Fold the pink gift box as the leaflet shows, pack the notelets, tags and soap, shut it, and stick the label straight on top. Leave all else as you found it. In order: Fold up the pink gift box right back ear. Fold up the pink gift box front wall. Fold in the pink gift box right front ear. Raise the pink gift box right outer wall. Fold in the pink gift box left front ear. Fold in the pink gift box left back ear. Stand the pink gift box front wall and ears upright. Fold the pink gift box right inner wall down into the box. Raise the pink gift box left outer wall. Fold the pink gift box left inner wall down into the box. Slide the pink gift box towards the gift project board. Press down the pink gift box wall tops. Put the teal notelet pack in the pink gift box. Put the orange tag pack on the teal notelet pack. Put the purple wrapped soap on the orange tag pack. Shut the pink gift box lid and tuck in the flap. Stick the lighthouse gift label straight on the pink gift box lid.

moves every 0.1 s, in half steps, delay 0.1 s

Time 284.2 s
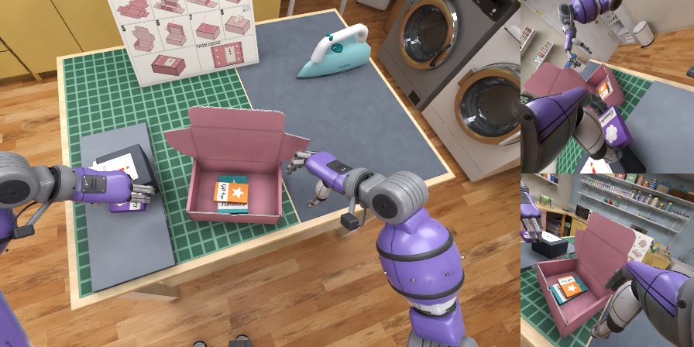C565 R533641309465594504459481589065t515506625i521585626m504587625r487587622e583633223 L439650304498597526400500494069t515493624i524409625m506409625r490458556e373625238

R534508529491532537500t500504500m500496500r500497500 L621502542500518500500
R534508529491532535500t500505500i500496500m500499500 L617504536502514500500
R534508529491532537500t500501500i500499500m500498500 L621508529502508500500
R532508529491532537500t500504500i500497500m500498500 L623514521
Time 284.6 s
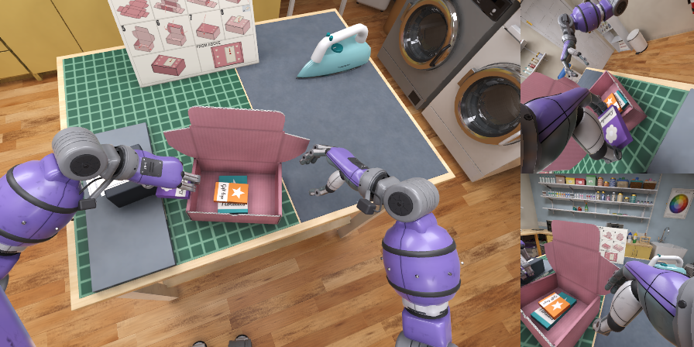C565 R539642315443582508486481597057t515511625i521582626m504584625r487584622e579639221 L464650312500597526400499504069t515493624i524409625m506409625r490458556e392626253

R532510529491532537500t500499500i500501500m500499500 L627518518
R532510527491532537500 L620522516
R530508526491532535500 L590546513
R528510528491532537500 L562568508
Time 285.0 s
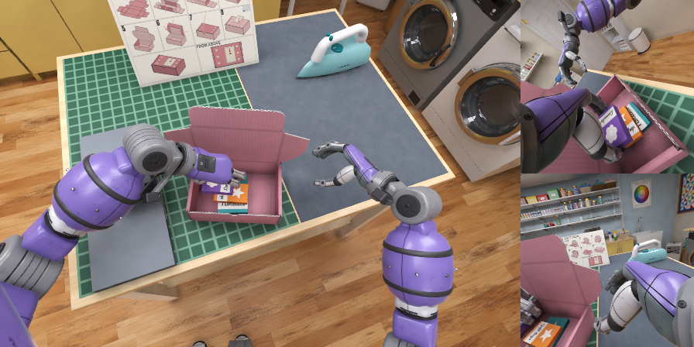C565 R545644321426564518513488598058t515511625i521583626m504583625r487584622e574644220 L488656315500597526400499505069t515493624i524409625m506409625r490458556e410627260

R527510530491530535500 L528566503
R524508535492524533500 L508548502
R508510558495504528500 L498532501
R488514579499484520500 L498522500
